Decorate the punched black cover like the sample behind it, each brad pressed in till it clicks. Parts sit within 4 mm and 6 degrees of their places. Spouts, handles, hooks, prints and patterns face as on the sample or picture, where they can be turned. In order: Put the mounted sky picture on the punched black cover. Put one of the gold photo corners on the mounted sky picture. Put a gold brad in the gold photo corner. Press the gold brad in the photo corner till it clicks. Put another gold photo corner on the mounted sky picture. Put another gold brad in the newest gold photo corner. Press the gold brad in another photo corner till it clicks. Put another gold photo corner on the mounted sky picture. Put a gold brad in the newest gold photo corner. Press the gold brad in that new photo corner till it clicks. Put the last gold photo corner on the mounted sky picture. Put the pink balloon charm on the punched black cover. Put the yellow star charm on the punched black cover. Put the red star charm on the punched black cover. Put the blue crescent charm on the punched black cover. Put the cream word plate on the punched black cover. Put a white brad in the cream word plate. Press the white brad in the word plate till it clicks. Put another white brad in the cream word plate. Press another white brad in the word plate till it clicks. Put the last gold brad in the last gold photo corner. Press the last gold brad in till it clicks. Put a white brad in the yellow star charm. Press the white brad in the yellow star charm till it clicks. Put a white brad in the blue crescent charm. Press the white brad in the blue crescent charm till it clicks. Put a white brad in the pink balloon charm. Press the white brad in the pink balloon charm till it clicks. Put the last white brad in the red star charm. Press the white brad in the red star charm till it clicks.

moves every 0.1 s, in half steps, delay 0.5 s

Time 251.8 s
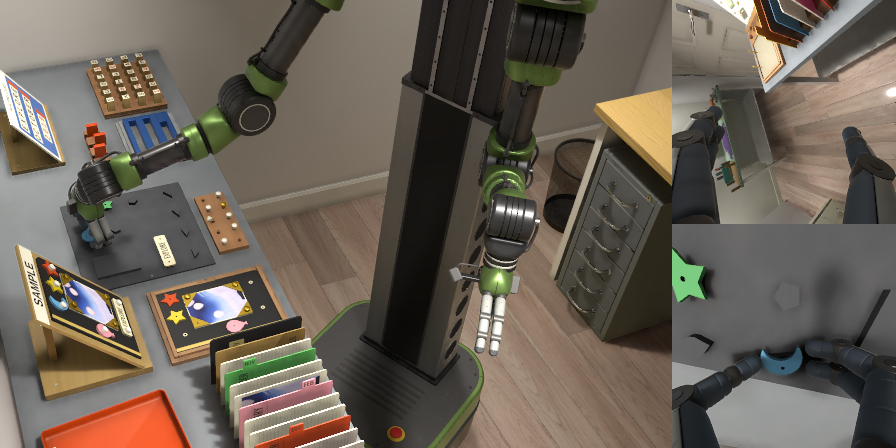C543 R382860613496600504565505424042t500470630i512529631m488529631e470774630 L582800495484565426514576564126t500575645i512426647m488426647e605784603

Rt500504498i500497499m500497499
hold
Rt500502500
hold
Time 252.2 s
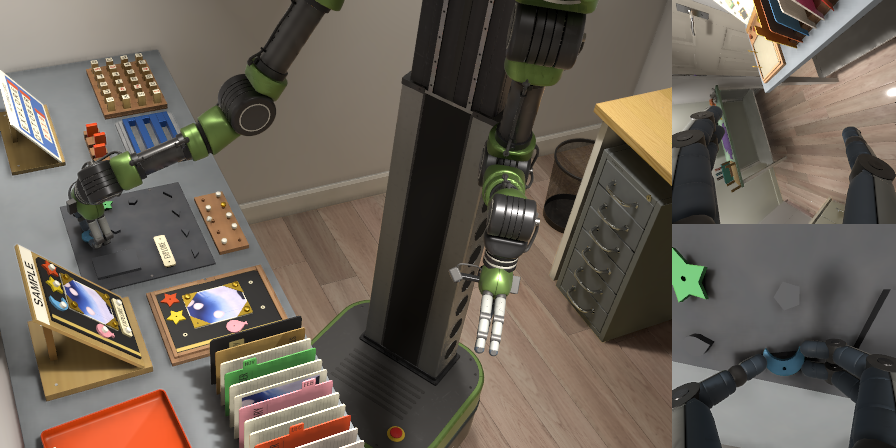C543 R382860613496600504565505424032t500475630i512524631m488524631e470774630 L582800495484565426514576564126t500575645i512426647m488426647e605784603

hold
R503496501
R503492501
R501488502
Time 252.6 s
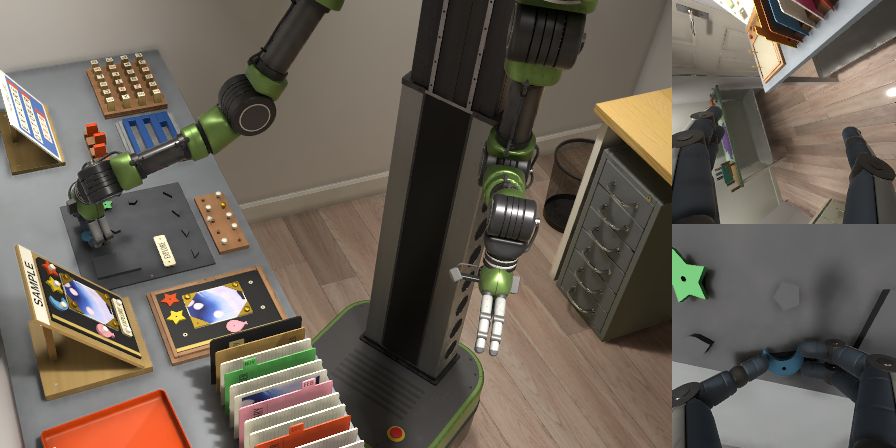C543 R382859613496600504565505424029t500477628i512523630m488523630e470774630 L582800495484565426514576564126t500575645i512426647m488426647e605784603

R501486502
hold
hold
R503496501
hold
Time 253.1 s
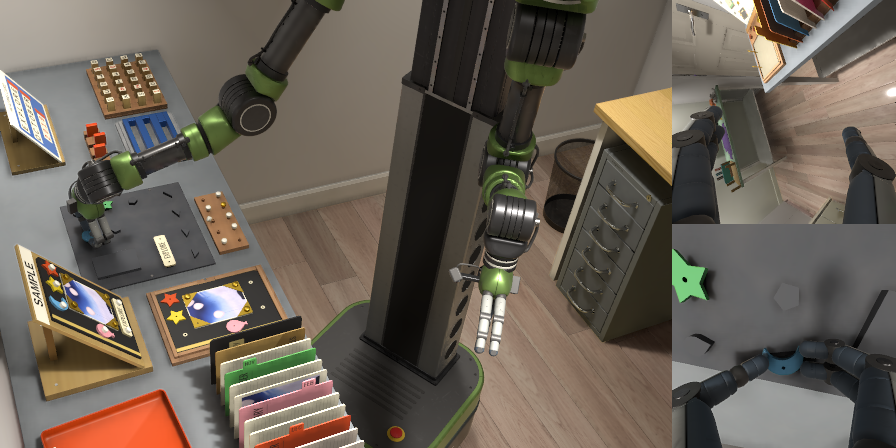C543 R382859613496600504565505424029t500477629i512523630m488523630e470774630 L582800495484565426514576564126t500575645i512426647m488426647e605784603

hold
R503486501500498500500
R504474498
R515464486500490500500
R532462469500480500500
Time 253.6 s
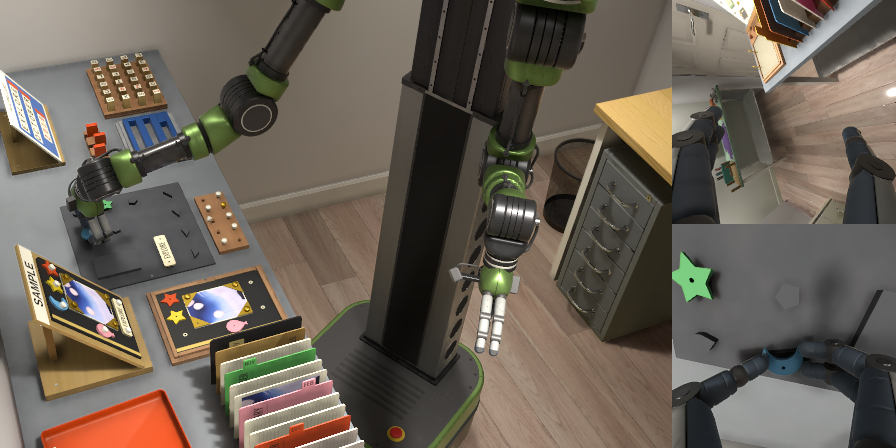C543 R382858613496600504565505424029t500477629i512523630m488523630e470774631 L582800495484565426514576564126t500575645i512426647m488426647e605784603

R554472441499464498500
R574484418499450498500
R590492400500434496500
R599496391500424496500
R602498387500416496500
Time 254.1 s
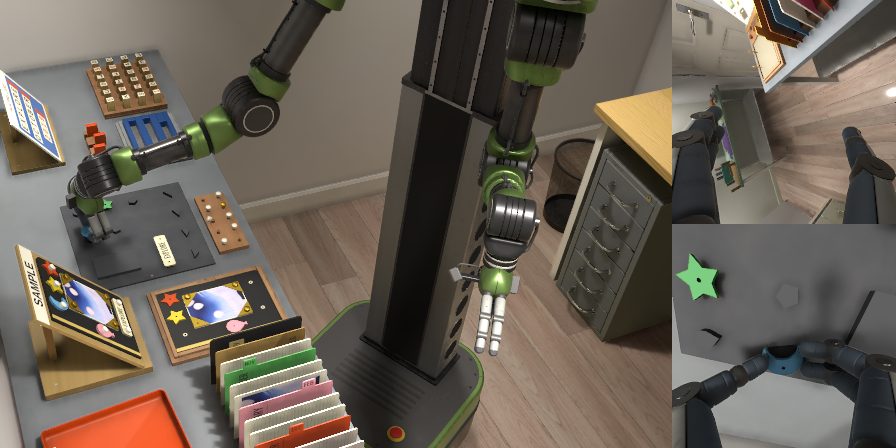C543 R383855613496600504566505425029t500477629i512523630m488523630e472775631 L582800495484565426514576564126t500575645i512426647m488426647e605784603

R602500387500412496500
R602500387501408497500t500503499
R602498387501408497500
R602498387501408497500
